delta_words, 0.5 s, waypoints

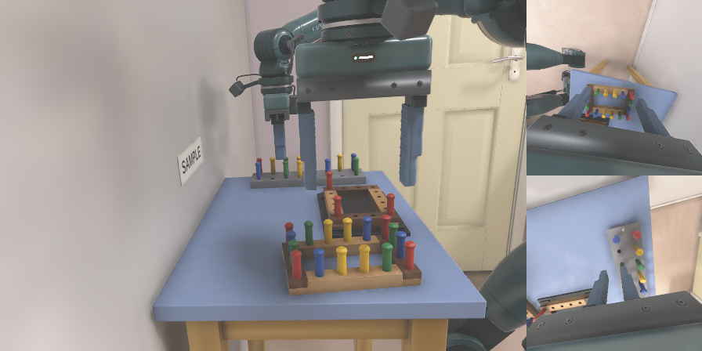R 24 183 772, 1 100 0, 8 0 100, 22. L 84 110 351, 0 100 -1, -100 0 7, 80. Base. Camera 1001, -2 29 96, 100 7 0

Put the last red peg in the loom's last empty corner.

R left 47 down 5 away 53 tipaway 0 L right 0 tipaway 0
